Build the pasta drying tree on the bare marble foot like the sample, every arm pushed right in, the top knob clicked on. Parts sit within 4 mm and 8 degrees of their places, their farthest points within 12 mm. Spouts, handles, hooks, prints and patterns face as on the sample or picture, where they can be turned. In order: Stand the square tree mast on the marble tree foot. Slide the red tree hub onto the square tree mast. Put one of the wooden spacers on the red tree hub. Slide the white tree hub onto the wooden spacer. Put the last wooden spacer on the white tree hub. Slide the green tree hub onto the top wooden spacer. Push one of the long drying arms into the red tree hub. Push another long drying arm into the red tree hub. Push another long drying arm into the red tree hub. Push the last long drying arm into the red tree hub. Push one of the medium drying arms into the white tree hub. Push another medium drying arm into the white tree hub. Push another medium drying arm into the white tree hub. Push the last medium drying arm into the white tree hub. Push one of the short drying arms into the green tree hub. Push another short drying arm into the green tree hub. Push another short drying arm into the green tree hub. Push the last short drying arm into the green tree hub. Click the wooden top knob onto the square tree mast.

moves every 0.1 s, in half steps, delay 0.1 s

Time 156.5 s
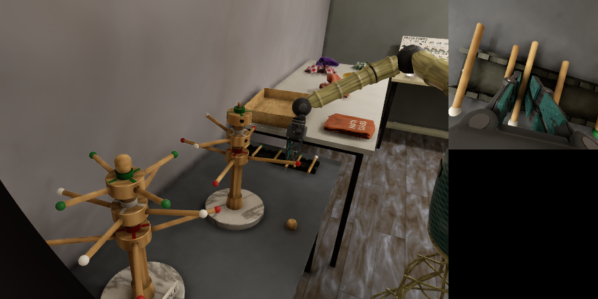C528 R580682570486595473412500547014e695572585

R500498497
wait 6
R502500499
hold
hold
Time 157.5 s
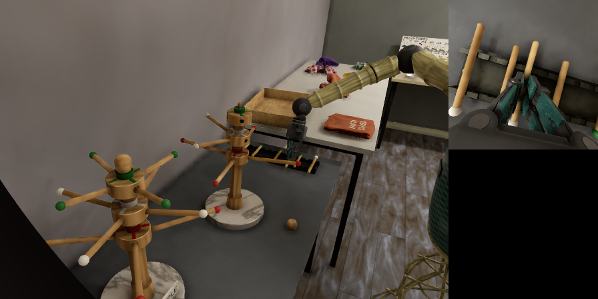C528 R580682570486595473412500547010e696572585

R502490499
R499478496500502500500
R493460483500506500500
R485446466502514499500
R477436445502522499500e500470497
